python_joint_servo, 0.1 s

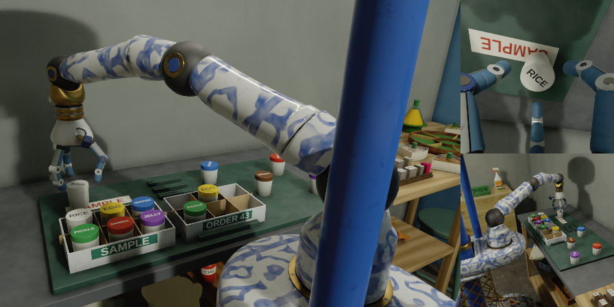R joints -24 62 15 42 -13 77 -38, 615 311 91, 0 0 -100, 31 95 0, 76, tips 0 -46 147, 40 23 147, -40 23 147. Torso joints 513. Base. Camera -250 398 453, 81 -48 -34, -50 -87 4
arm.servo_j([-0.420, 1.087, 0.259, 0.725, -0.233, 1.349, -0.664])
arm.gripper.move(0.076)
arm.move_thumb(0.000, -0.046, 0.147)
arm.move_index(0.040, 0.023, 0.147)
arm.move_middle(-0.040, 0.023, 0.147)
torso.move(0.513)
base.move(0.000, 0.000, 0.000)

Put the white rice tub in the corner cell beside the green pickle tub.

arm.servo_j([-0.421, 1.096, 0.256, 0.746, -0.235, 1.322, -0.659])
arm.move_thumb(0.000, -0.047, 0.147)
